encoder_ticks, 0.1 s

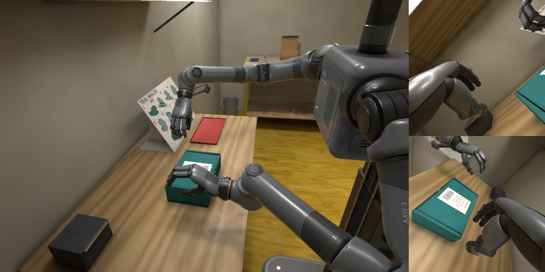R joints 52 51 -43 89 97 -73 -47, 609 -137 1050, 0 0 -100, 9 100 0, 45, tips 17 16 123, 26 77 124, 6 77 125, -15 77 121. L joints -10 46 -24 132 132 37 -106, 534 172 1027, 82 1 -57, -57 14 -81, 41, tips 17 -18 124, 26 -76 125, 6 -76 124, -15 -76 121. Torso joints 767. Base. Camera 317 685 1506, 22 -85 -49, -97 -22 -4
2642,2625,1558,3059,3152,1221,1508,45,17,16,123,26,77,124,6,77,125,-15,77,121,1935,2574,1770,3547,3552,2473,838,41,17,-18,124,26,-76,125,6,-76,124,-15,-76,121,767,0,0,2048

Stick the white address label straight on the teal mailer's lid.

done
